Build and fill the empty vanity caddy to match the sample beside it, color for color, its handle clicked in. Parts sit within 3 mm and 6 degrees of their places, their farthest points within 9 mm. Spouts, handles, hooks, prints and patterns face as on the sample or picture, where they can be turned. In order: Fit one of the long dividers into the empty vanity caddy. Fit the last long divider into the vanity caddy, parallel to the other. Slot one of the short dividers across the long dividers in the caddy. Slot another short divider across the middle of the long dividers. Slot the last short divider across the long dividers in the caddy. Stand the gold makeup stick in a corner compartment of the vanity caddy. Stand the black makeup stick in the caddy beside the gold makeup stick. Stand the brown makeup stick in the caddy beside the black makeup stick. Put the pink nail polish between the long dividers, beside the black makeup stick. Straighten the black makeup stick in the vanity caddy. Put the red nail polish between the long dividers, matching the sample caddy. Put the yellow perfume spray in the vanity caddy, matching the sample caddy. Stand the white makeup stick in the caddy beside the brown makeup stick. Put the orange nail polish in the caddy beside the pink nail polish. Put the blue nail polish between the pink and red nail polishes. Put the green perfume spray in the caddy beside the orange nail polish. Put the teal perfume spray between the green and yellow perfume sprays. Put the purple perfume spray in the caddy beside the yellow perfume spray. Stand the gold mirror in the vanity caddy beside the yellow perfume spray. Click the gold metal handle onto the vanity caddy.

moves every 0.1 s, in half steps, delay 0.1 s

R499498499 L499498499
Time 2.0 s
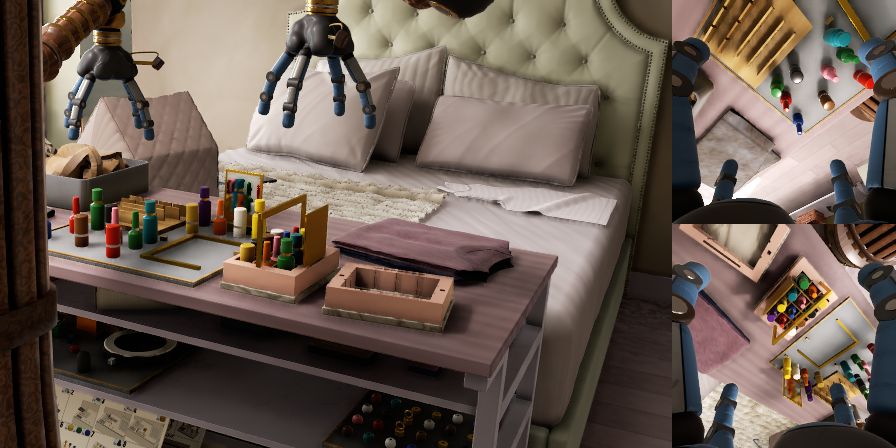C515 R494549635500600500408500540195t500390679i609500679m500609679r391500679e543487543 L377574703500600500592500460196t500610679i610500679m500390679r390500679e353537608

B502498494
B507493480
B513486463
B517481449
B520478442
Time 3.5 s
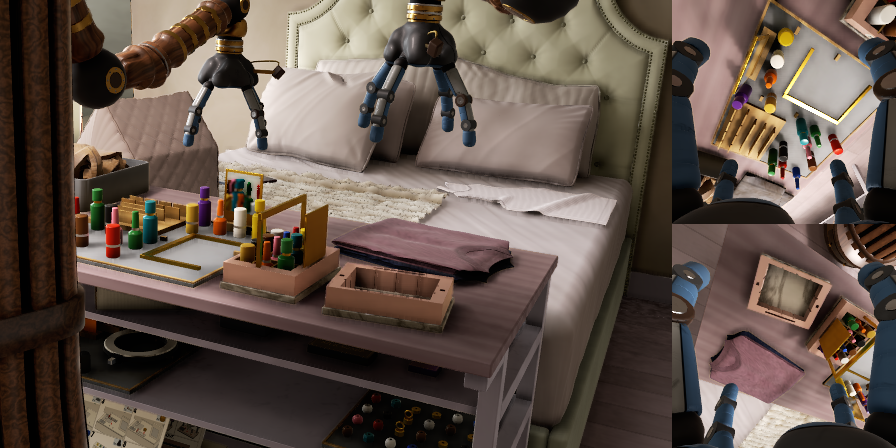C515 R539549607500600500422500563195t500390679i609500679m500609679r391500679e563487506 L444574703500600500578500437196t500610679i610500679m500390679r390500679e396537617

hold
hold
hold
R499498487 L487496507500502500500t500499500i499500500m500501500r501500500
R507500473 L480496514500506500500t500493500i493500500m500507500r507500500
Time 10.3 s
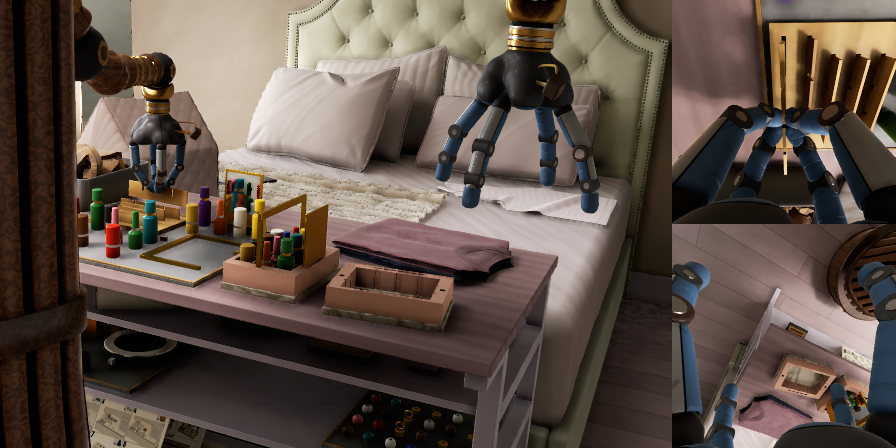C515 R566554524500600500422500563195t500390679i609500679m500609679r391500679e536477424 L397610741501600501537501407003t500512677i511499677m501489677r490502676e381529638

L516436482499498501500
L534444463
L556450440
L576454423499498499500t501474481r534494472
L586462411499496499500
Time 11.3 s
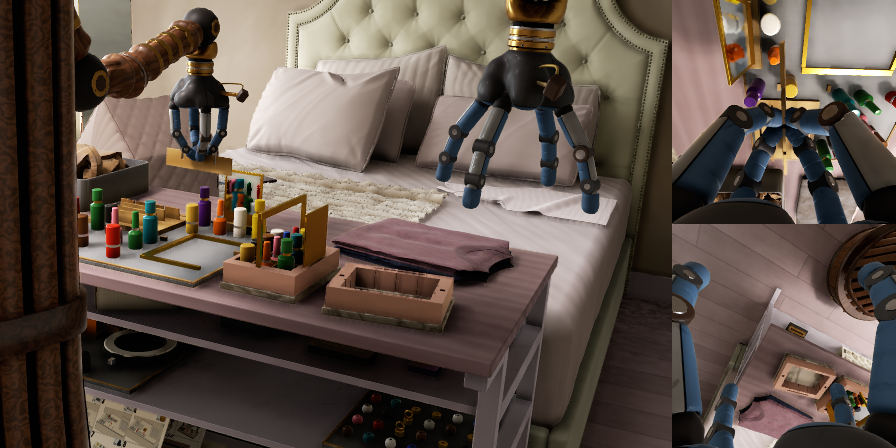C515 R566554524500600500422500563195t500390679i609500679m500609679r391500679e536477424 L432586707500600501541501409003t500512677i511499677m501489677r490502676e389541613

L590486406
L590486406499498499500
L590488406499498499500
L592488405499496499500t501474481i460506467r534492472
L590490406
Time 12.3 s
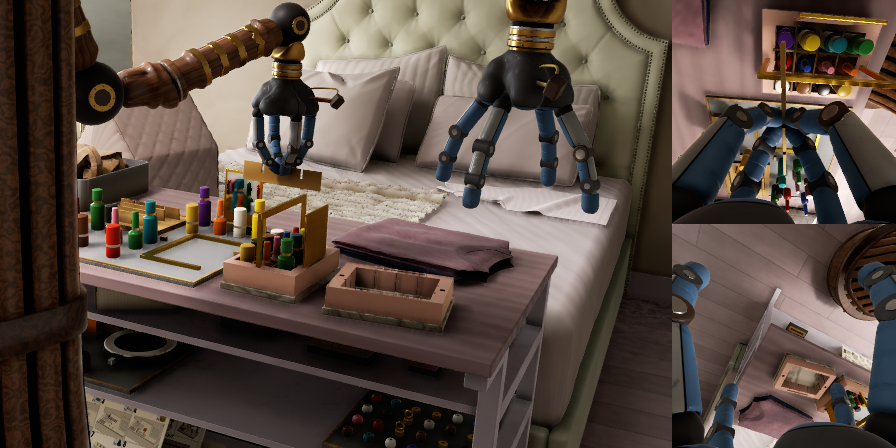C515 R566554524500600500422500563195t500390679i609500679m500609679r391500679e536477424 L483580655500600501546501411003t500512677i511499677m501489677r490501676e402541600

L589500408499498499500t501474481
L589502408499498499500t502474481r534490472e545484497
L590504406500498497500t502474481
L589506408500496497500t502474481
L587512409t502474481
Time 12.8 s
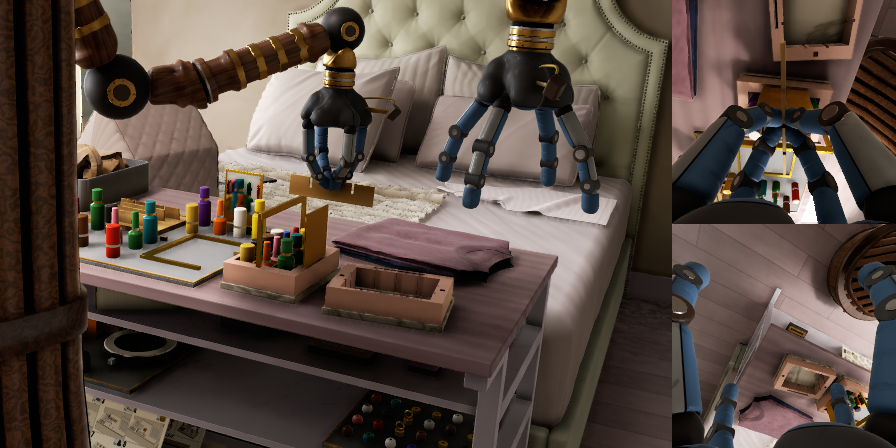C515 R566554524500600500422500563195t500390679i609500679m500609679r391500679e536477424 L509581630499600501548501412003t500512677i511499677m501489677r490501676e415537597

L585516412499498499500t502474481
L576522421t502474481i460508466
L563528433500498497500t502474481r534489472
L545536452t502474481m499540466
L527546470t502474481
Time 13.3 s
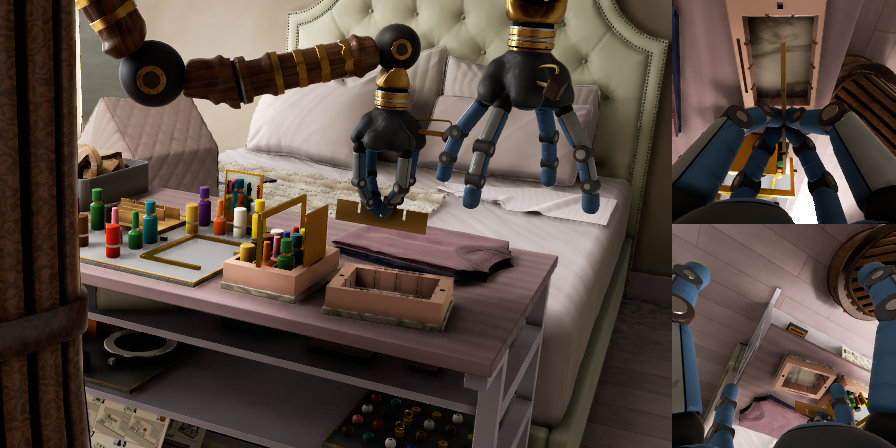C515 R566554524500600500422500563195t500390679i609500679m500609679r391500679e536477424 L530588608499600501550501414003t500512677i511499677m501489677r490501676e429530593

L511560489t502474481
L500572500t502474481
L496570501t502474481
L496558501t502474481
L496540501t502474481i460509466r533488473
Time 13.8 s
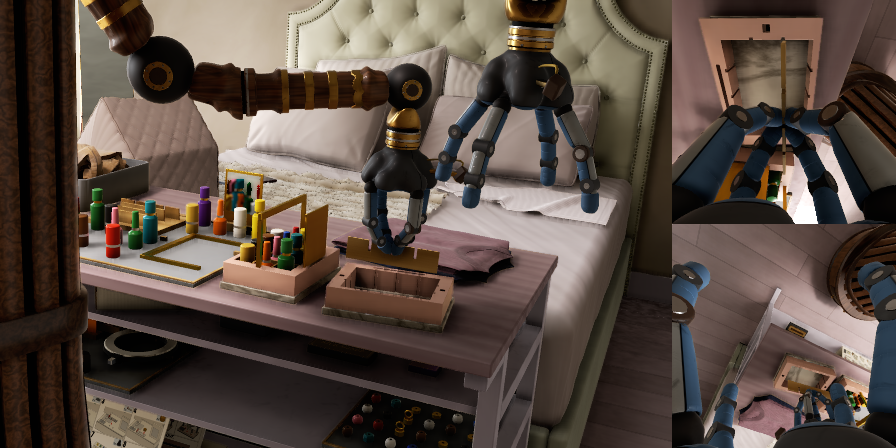C515 R566554524500600500422500563195t500390679i609500679m500609679r391500679e536477424 L533606605499600501550501414003t500512677i511499677m501489677r490501676e430530592

L496524501t502474481
L496510501t502474480
L496502501t502474480m498540466
Lt502474481
Lt502474481
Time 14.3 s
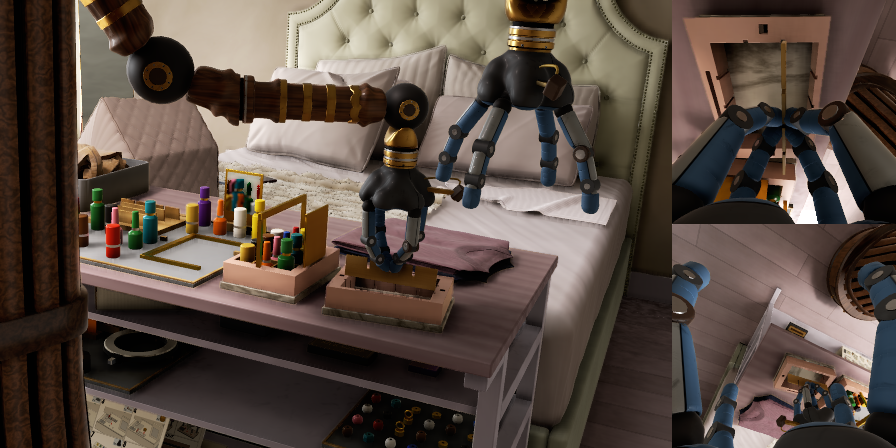C515 R566554524500600500422500563195t500390679i609500679m500609679r391500679e536477424 L533611606500600501550501414003t500511676i511499677m501489677r490501676e430530591

Lt502474481r533487473
Lt502474481
Lt502474481i460510465
L497496500t503474481
Lt503474481
Lt503474481
Lt503474481
Lt503474481r533486473
L496500499501498499500t503474481
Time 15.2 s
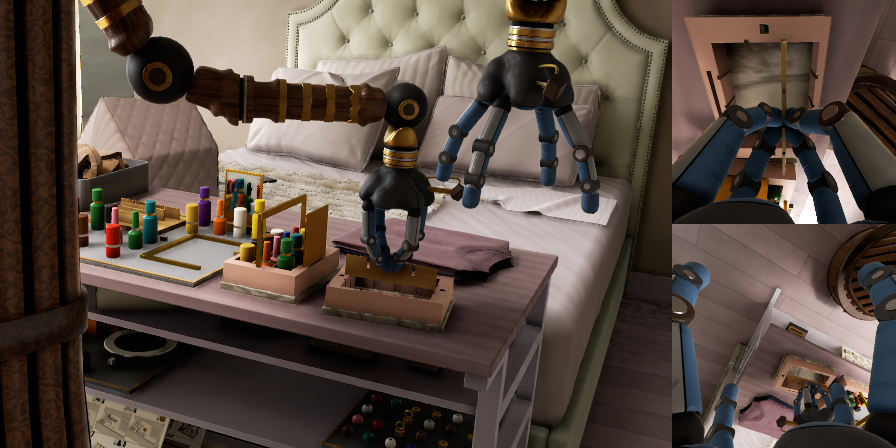C515 R566554524500600500422500563195t500390679i609500679m500609679r391500679e536477424 L533610606500600501550501414003t500511676i511499677m501489677r490501676e429530591

L494502497503498494500t503474481
L494506497504500493500t503474481
L496506501t503474481
L497508500t503474481i459511465
L497512500t503474481
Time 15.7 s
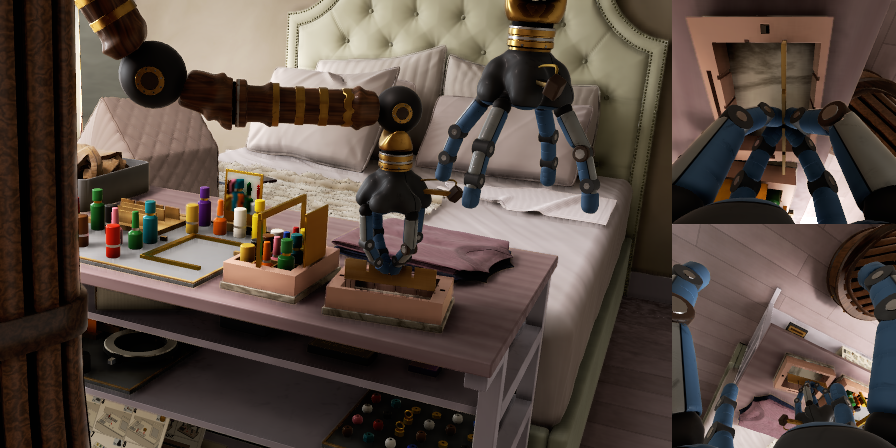C515 R566554524500600500422500563195t500390679i609500679m500609679r391500679e536477424 L533612606503600503551501414003t500511676i511499677m501489677r490501676e427532591

L497510500t503474481
Lt503474481r532485473
Lt503474481
Lt503474481
Lt503474481m497540465
L497504500t503474481
L496516499t503474481
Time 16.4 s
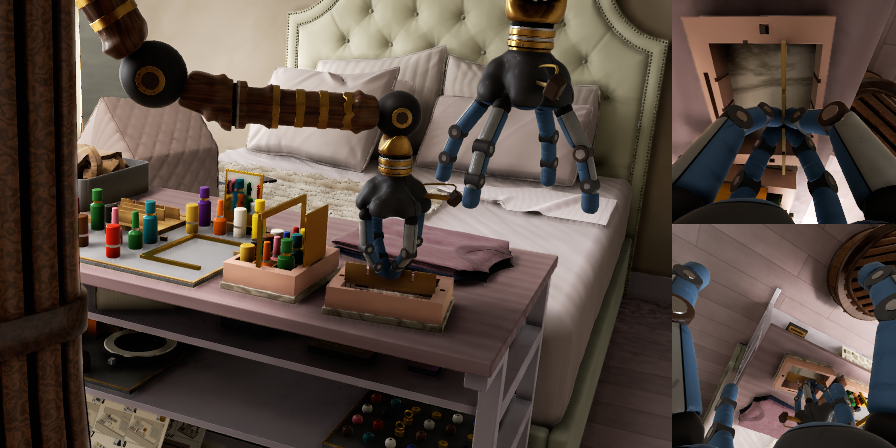C515 R566554524500600500422500563195t500390679i609500679m500609679r391500679e536477424 L533614606503600503551501414003t500511676i511499677m501489677r489501676e427532591

L496524499t503474481
L497530500t503474481
L496530501t503474481i459512464
L497524500500500500500t503474481r532484473
L496518499t503474481
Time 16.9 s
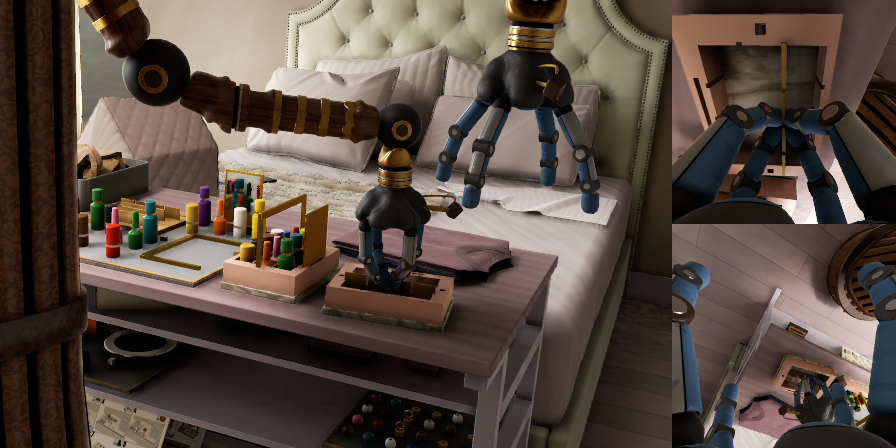C515 R566554524500600500422500563195t500390679i609500679m500609679r391500679e536477424 L533620606503600503551501414003t500512677i511499677m501489677r490501676e429530590

L494514500t504474481
Lt504474481
L496504499t504474481r532484474
Lt504474481
Lt504475481r532483474
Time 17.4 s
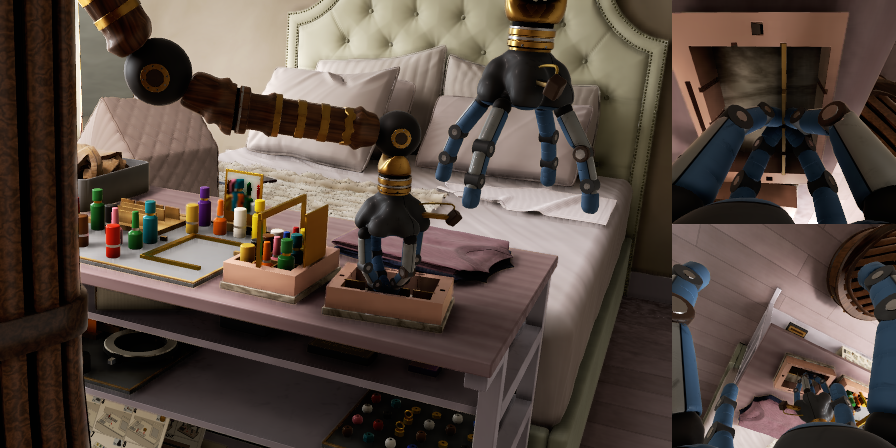C515 R566554524500600500422500563195t500390679i609500679m500609679r391500679e536477424 L533622606503600503551501414003t500511676i511499677m501489677r490501676e429530590

Lt504475481
Lt502486491i477504484m498523485r518492488
Lt500500501i499500500m500501500r501500500
L497500500t500501500i501500500m500499500r499500500
Lt500501500i501501500m500499500r499500500
L497498500t500502499i501501499m499499499r498499499
Lt500502499i501501499m499499499r498499499
L497488500t500510500i510501499m499490499r490499500
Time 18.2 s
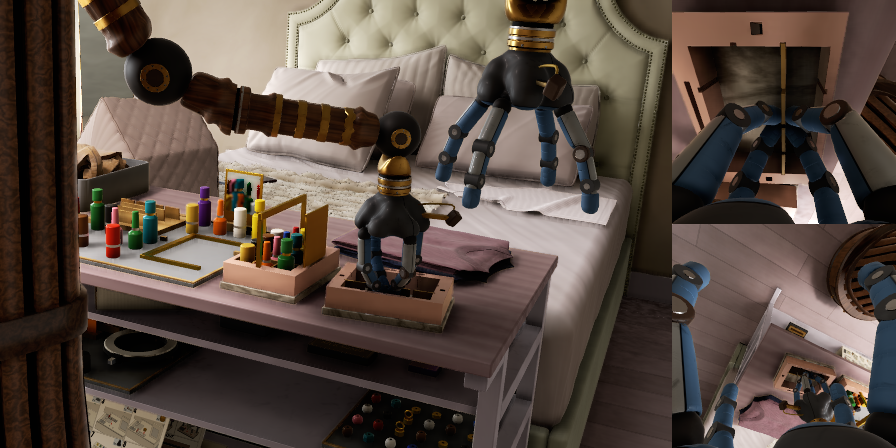C515 R566554524500600500422500563195t500390679i609500679m500609679r391500679e536477424 L533622606503600503551501414010t500515677i515498679m502486678r487501677e429530590

L497476500t500516501i516502500m498485500r484499502
L497454500t500512501m499485500r487499502
L497432500t500505501i507501501m499492501
L497414500i501500501m500498501
L497408500t500499501m500501501r500500501
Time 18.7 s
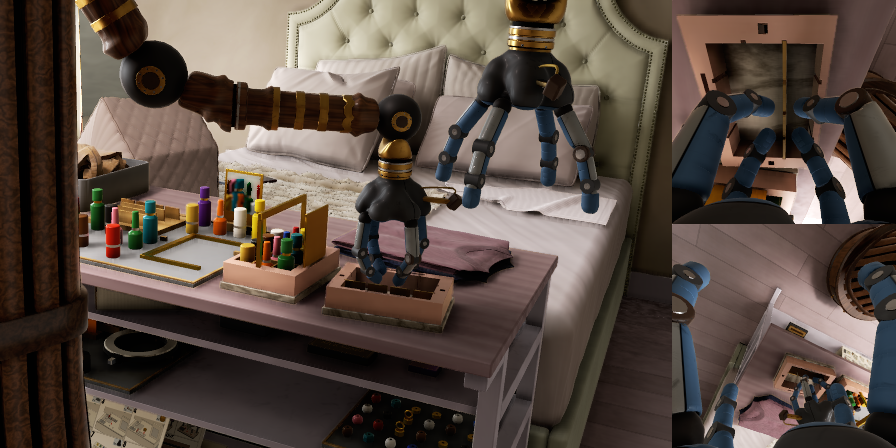C515 R566554524500600500422500563195t500390679i609500679m500609679r391500679e536477424 L533611606503600503551501414038t500529678i529500678m500471678r472500678e426532590

L494416503e507494513
L487428510
L469444526
L445456547499502501500
L424466568
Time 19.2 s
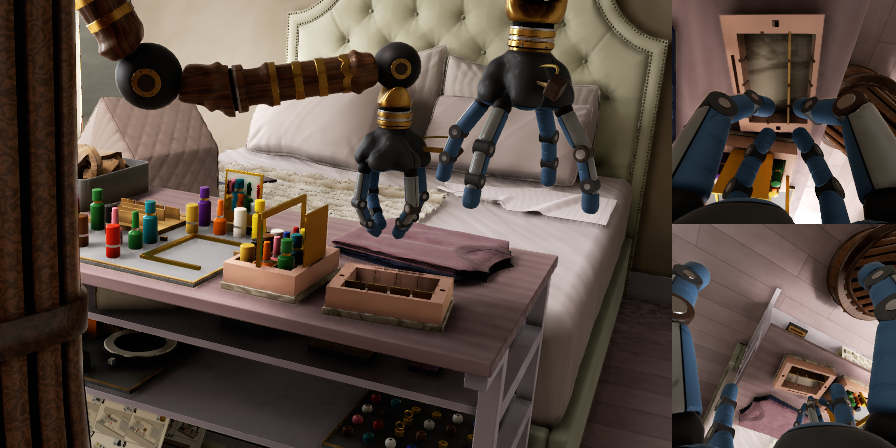C515 R566554524500600500422500563195t500390679i609500679m500609679r391500679e536477424 L528591610504600503551501414036t500528679i528500679m500472679r472500679e421534593

L407476582500502503500
L398486591500504503500
L397494592
L397498592500502503500
L397500592500502503500
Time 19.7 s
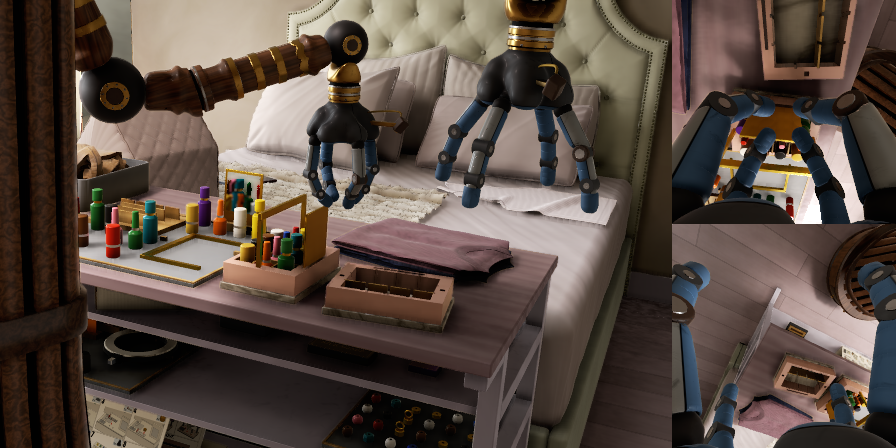C515 R566554524500600500422500563195t500390679i609500679m500609679r391500679e536477424 L503586633503600502548500412036t500528679i528500679m500472679r472500679e404542595

L398502594500504503500
L397506592
L397508592500502503500
L398508591500502503500
L398510591500502503500
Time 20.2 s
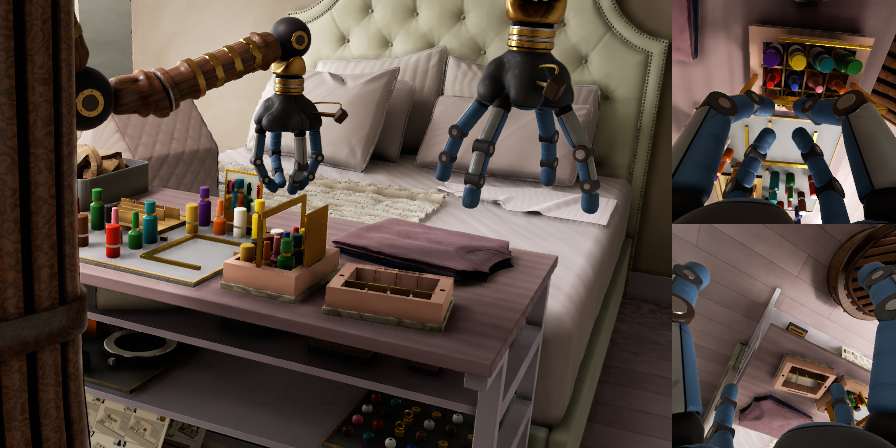C515 R566554524500600500422500563195t500390679i609500679m500609679r391500679e536477424 L476588658502600501546500411036t500528679i528500679m500472679r472500679e393544596

L398512591501502501500
L400514589501504501500
L400516589
L398516591501502501500
L400518589500502503500
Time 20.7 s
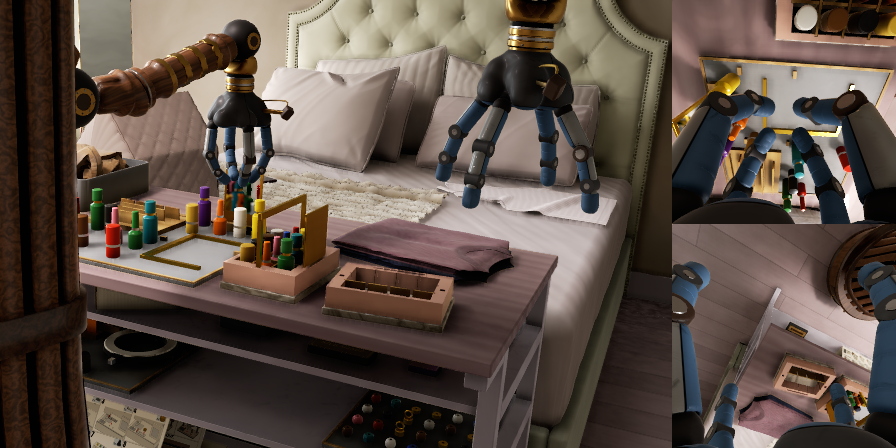C515 R566554524500600500422500563195t500390679i609500679m500609679r391500679e536477424 L448592683502600501543500410036t500528679i528500679m500472679r472500679e387545601

L400520589501504501500
L403522589
L401526588500502500500
L401528588500502503500
L403530587501502501500
